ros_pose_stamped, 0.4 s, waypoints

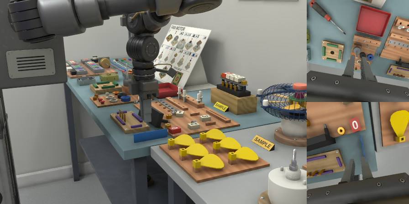R 353 -160 918, 1 0 -100, 7 -100 0, 17. L 450 349 1074, 0 0 -100, 8 -100 0, 17. Base. Camera 69 -1175 1274, 28 92 -28, 95 -30 -3
right_pose: {position: {x: 0.3530, y: -0.1604, z: 0.9182}, orientation: {x: 0.999, y: 0.034, z: 0.003, w: 0.001}}
right_gripper: {position: 0.0175}
left_pose: {position: {x: 0.4500, y: 0.3486, z: 1.0745}, orientation: {x: -0.999, y: -0.038, z: 0.000, w: 0.001}}
left_gripper: {position: 0.0169}
base: {forward: 0.0000, left: 0.0000, turn_left: 0.000}

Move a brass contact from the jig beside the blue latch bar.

right_pose: {position: {x: 0.3146, y: -0.0354, z: 0.9376}, orientation: {x: 0.999, y: 0.035, z: 0.001, w: 0.003}}
right_gripper: {position: 0.0181}
left_pose: {position: {x: 0.4502, y: 0.3502, z: 1.0742}, orientation: {x: -0.999, y: -0.038, z: 0.000, w: 0.000}}
